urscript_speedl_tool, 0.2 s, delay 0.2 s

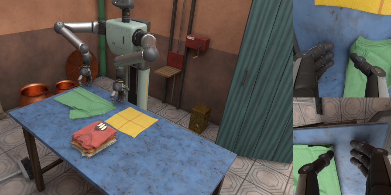R -469 886 1765, -13 98 -16, 63 21 75, 36, tips 0 -27 145, 23 26 146, 0 26 146, -23 26 147. L -172 882 1518, -12 98 -16, -62 -20 -75, 36, tips 0 27 145, 23 -26 147, 0 -26 147, -23 -26 146. Base. Camera 1716, 3 48 87, 100 -6 0

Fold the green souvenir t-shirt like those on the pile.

speedl(in_tool([0.000, 0.010, -0.037, -0.03, 0.00, 0.00]), a=5) # right
rq_move(180) # right
set_thumb([0.000, 0.000, 0.000]) # right
set_index([0.000, 0.000, 0.000]) # right
set_middle([0.000, 0.000, 0.000]) # right
set_ring([0.000, 0.000, 0.000]) # right
speedl(in_tool([0.001, -0.011, -0.037, 0.07, -0.01, 0.00]), a=5) # left
rq_move(182) # left
set_thumb([0.000, 0.000, 0.000]) # left
set_index([0.000, 0.000, 0.000]) # left
set_middle([0.000, 0.000, 0.000]) # left
set_ring([0.000, 0.000, 0.000]) # left
set_base([0.000, 0.000, 0.00])
